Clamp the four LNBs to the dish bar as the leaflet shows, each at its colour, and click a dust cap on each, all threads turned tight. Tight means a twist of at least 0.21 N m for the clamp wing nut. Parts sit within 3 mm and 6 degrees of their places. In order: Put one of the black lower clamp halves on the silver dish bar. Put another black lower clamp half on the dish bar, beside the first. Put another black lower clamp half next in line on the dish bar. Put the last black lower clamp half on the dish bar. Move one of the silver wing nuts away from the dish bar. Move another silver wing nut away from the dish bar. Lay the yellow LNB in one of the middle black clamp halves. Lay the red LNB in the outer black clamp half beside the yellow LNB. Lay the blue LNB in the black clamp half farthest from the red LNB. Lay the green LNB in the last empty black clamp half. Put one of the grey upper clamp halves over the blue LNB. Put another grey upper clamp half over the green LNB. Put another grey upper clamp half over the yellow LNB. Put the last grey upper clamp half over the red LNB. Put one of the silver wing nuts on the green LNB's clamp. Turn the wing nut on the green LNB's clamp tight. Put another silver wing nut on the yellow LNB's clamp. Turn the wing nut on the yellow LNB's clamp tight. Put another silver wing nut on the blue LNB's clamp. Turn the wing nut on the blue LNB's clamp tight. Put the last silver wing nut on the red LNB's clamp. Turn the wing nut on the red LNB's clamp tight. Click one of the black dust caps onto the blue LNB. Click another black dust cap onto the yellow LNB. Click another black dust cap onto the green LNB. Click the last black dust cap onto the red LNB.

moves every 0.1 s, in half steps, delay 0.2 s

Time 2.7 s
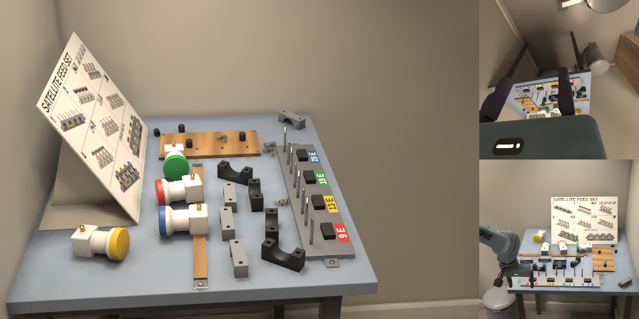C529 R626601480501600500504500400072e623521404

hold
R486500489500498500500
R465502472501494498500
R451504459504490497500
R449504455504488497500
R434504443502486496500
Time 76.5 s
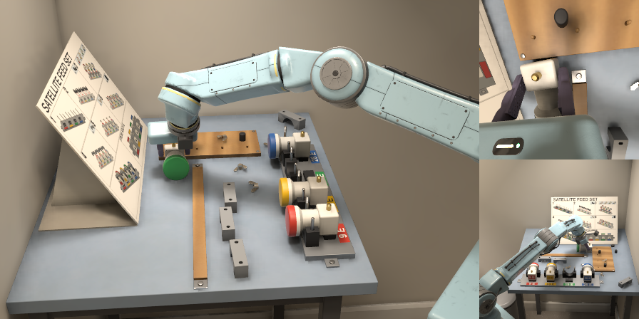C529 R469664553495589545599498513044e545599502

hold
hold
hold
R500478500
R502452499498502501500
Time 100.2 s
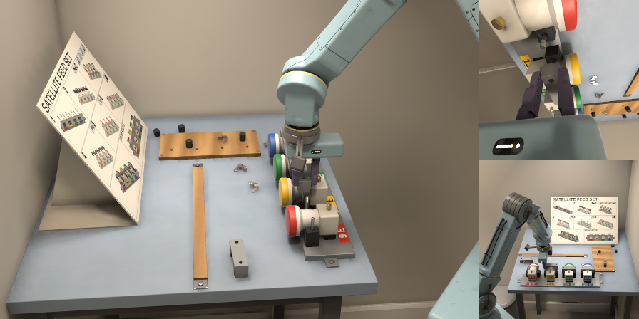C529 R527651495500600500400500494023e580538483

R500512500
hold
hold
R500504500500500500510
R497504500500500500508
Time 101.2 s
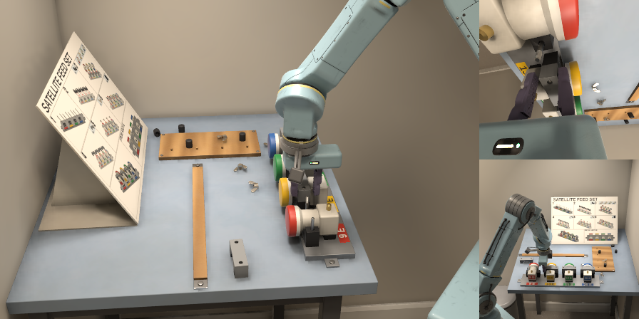C529 R527656495501600500400501494031e576541484

hold
R500480500
R497462497500494500500
R493452485511472501500
R486454472524448500504
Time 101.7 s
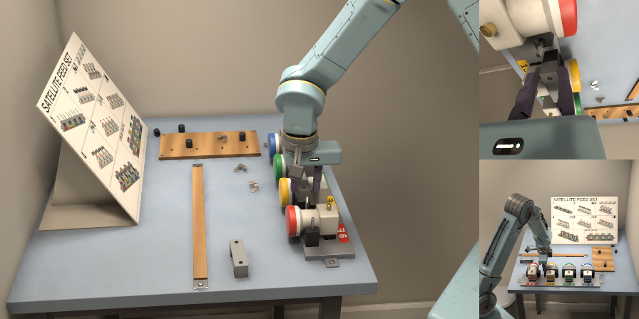C529 R527653495501600500400501494031e577540484

R482470460533430495500e494478441
R480488459536422490500
R477498459538420483500
R479498455540422479500
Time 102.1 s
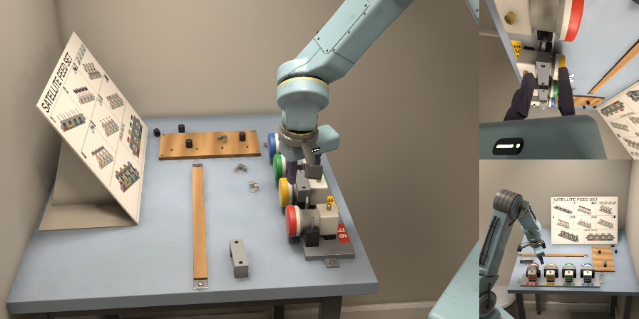C529 R524645488499598519412508453035e579534474

R478498456539422474500
R478496456539424469500
R478498456541428462500
R479498455541432459500
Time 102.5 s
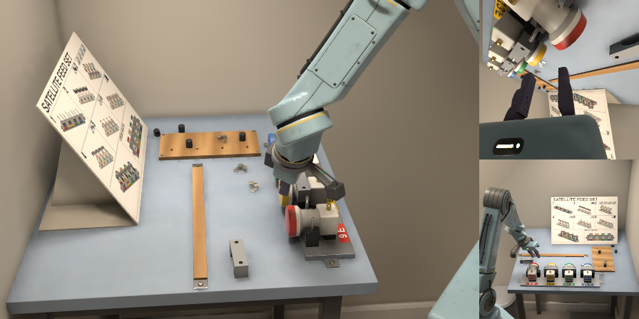C529 R519644479496589545458539418035e573534461

R478496453542434453500
R478494456542440450500
R478496453542442445500
R479496455544446441500
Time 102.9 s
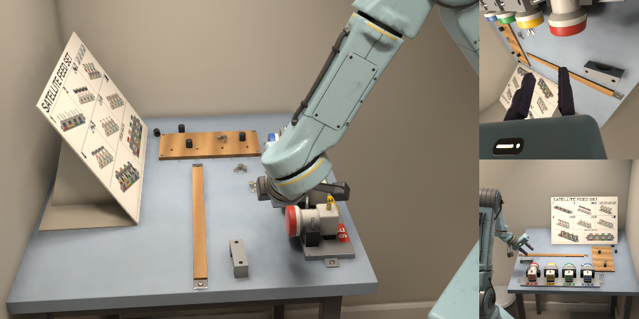C529 R514643469494573568519568429035e564538448

R480494456544452438500
R478494453544456432500
R479494452543460431500
R479500452543464428500
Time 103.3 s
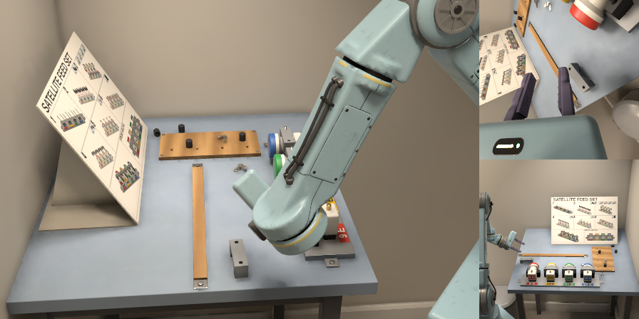C529 R509642459492551586572563470035e556546432

R481526453542472429500
R482556458539480435500e456592425
R486582472527488455500e454598444
R493594485516492476500e457596463
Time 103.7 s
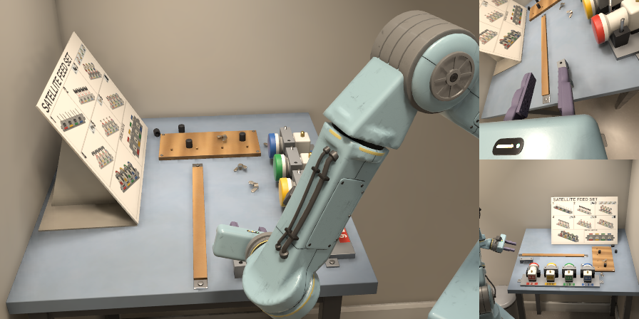C529 R504645449490526596598519505035e549558414

R496578493508496488500
R499550496502498493500
R502524499500500497500
hold
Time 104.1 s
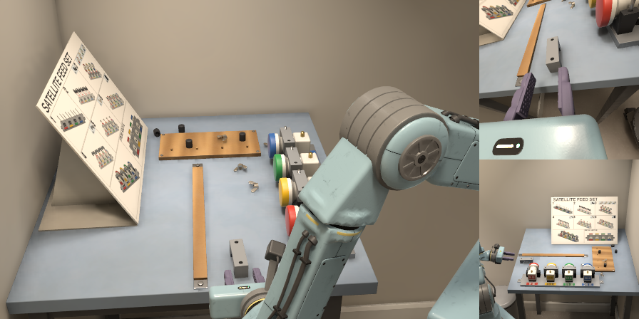C529 R502662445490516598599500511035e541578405

R500500500500500500500
hold
R500500503
R499502514
R497506530
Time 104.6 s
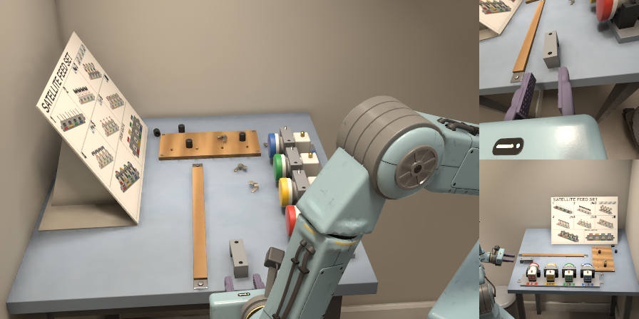C529 R502664445490516598599499511035e540581404

R494508539
R494508542
R495506534
R494504521
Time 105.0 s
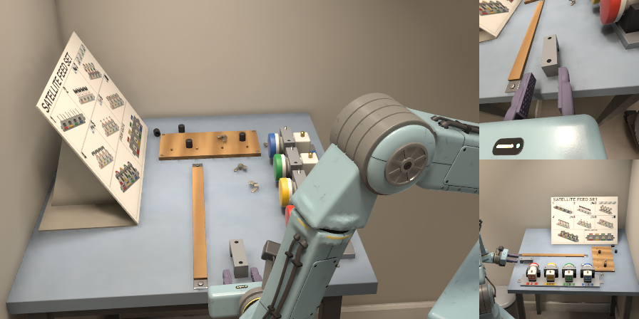C529 R502665452490516598599499511035e538581407

R496500511
hold
R500500500
R500500500500500500478
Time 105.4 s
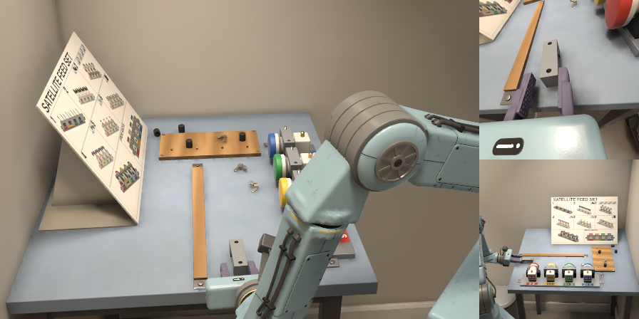C529 R501666456490517598599499511035e537582410

hold
hold
hold
hold
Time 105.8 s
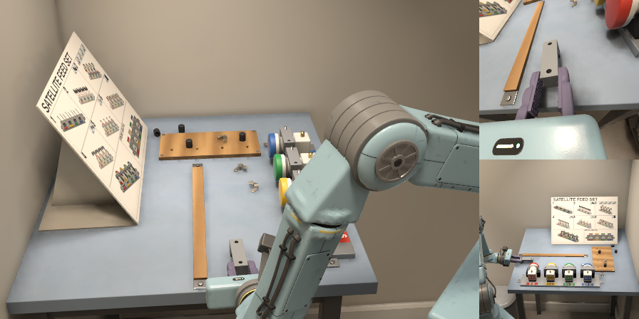C529 R501666456490517598599499510023e537582410

hold
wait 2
R500480500
R500456503499498498500
R495436525492496497500
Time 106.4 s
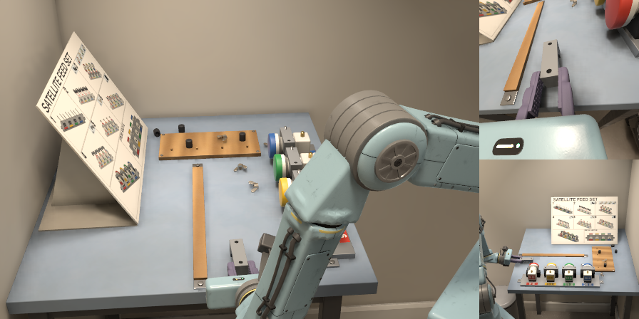C529 R501666456490517598599499510023e537582410

R489426555486492493500
R483428584481486490500
R480440599475482487500e537412603
R477446608474480485500e543420611
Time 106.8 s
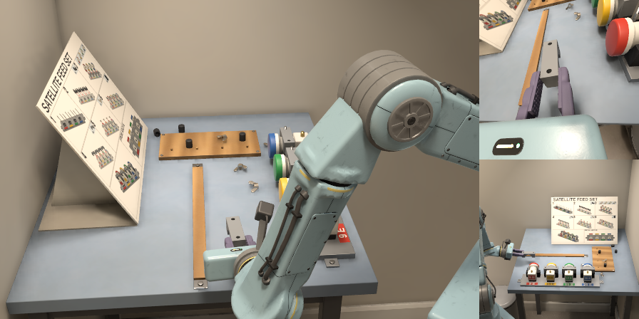C529 R500653462487523597599497514023e542568417

R477448608475476487500
R477454608477474491500
R475460614478474490500
R475476614481472490500
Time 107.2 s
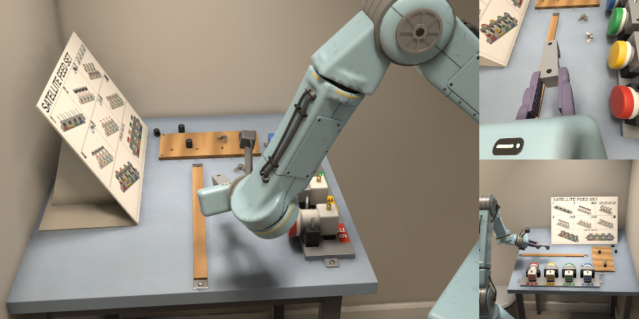C529 R495641485477542588595490530023e551551439

R473488616483470493500
R474496623486470493500
R473500621488468495500
R472502620489468496500
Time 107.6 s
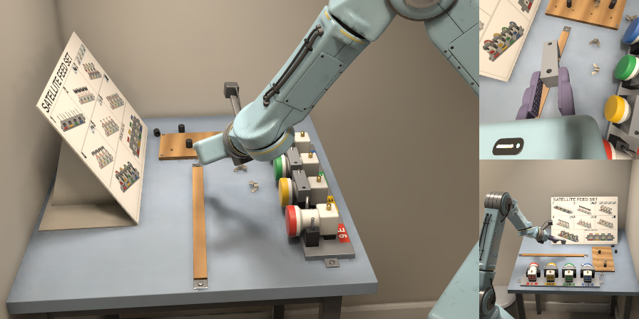C529 R490635510463557574586490550023e559544458

R474504623490468498500
R473510619493466501500
R473514619495466504500
R472522614495468507500
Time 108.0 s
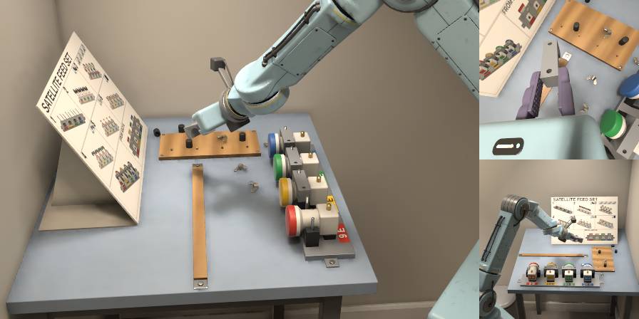C529 R484636536450564558571492570023e562548477

R473530609498470510500
R474534610501470513500
R475538614502470514500
R479536603502474514500e519620589
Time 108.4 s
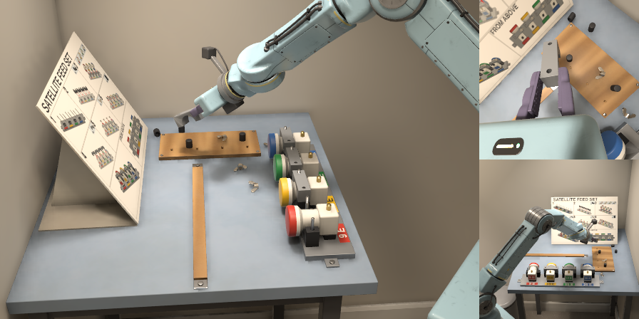C529 R478641561435564542552496585023e568561504

R480532584505478515500e503612561
R481530570503482513500e496608541
R488536550502488509500e494592529
R494538527502494506500e496564517
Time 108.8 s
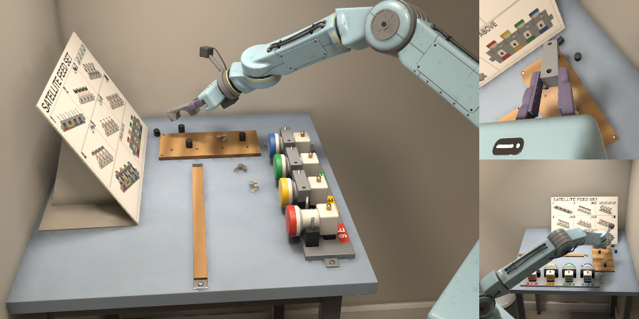C529 R473648582422557528533499594023e573585523

R495522510
hold
hold
hold
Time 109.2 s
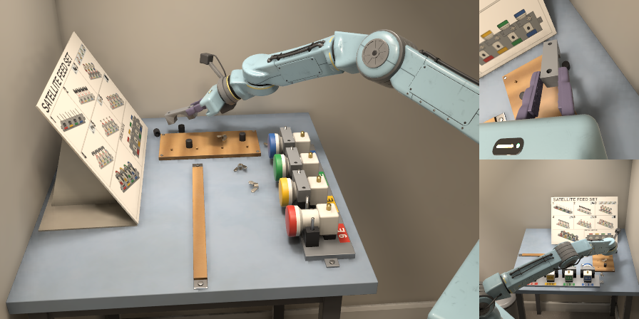C529 R471655589418553524527499596023e572600527

R500508516
R500514527
R498524523
R499526508
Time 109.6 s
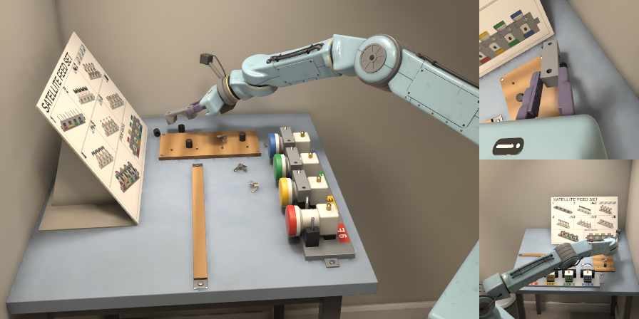C529 R471655592418553524528499596023e571602527

R504524502500498500500
R511518501
R517510501500496500500
R521502500500494500500
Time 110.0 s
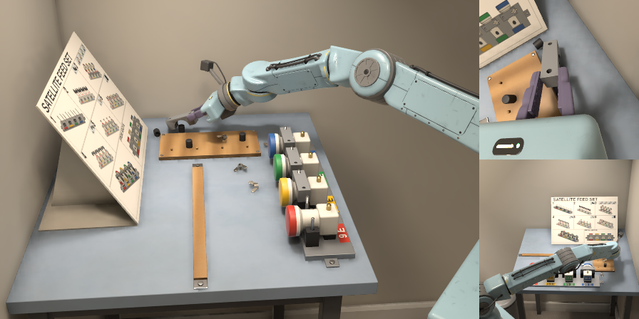C529 R472661593418553523527499596023e569609527

R531498502500492500500
R535498504500488500500
R539500506499486498500
R539502506499484498500
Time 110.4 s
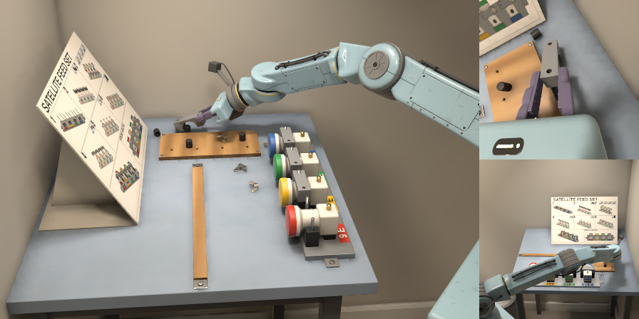C529 R477661594417553519522499598023e574607530

R541500507498486501500
R542502509498486501500
R542500506500486500500
R542500506500488500500
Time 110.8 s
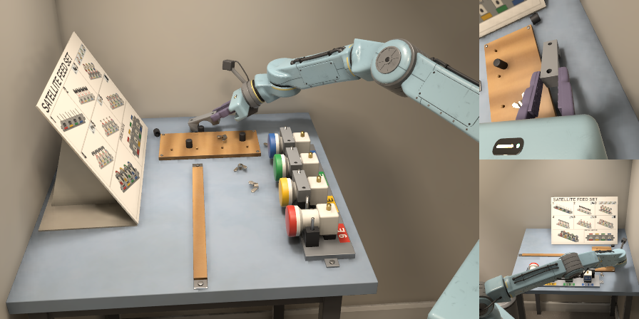C529 R486661595416553509511500599023e581607534

R546500507500486500500
R543502507500486500500
R543500507500490500500
R542500506500490500500
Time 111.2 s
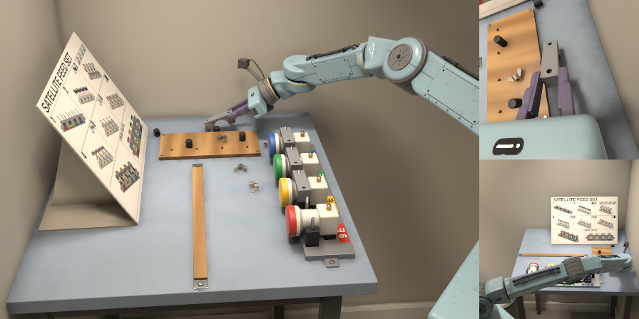C529 R496661597415553500500500600023e588607537

R545498506500492500500
R545500506
R545500506500498500500e542492511
R545500506
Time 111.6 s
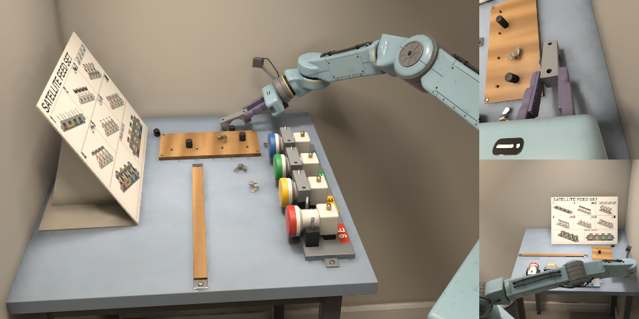C529 R506661598415553495494500600023e594606539

R544500504500498500500
R544498504500498500500
R543500507500498500500
R545500506
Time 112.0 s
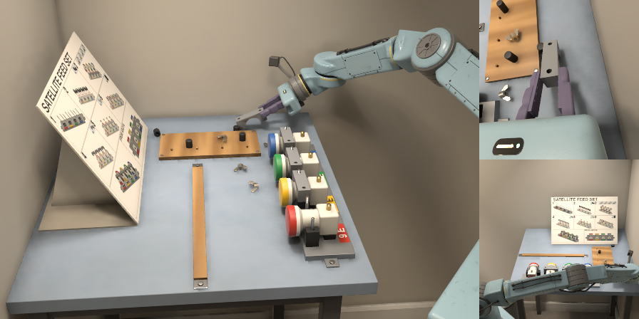C529 R516661599415553494493500600023e603604541

R545500506500498500500
R544500504
R538500504500498500500
R530500503
